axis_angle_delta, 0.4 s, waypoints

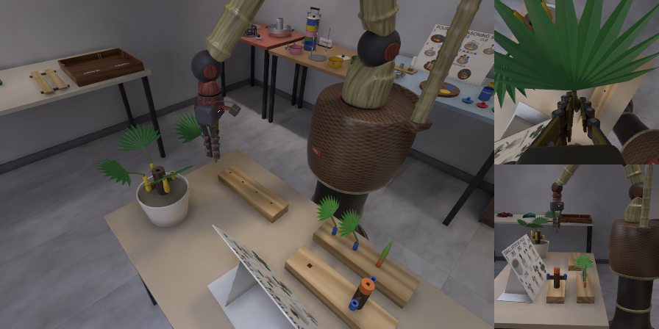R 608 -13 278, 0 1 -100, -68 -73 0, 12. Camera 797 706 827, -30 -71 -64, -92 39 0

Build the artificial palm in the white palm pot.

position: 5.6 -2.8 0.7; rotation: 0.00 -0.01 -1.00 48.3; gripper: 0.7
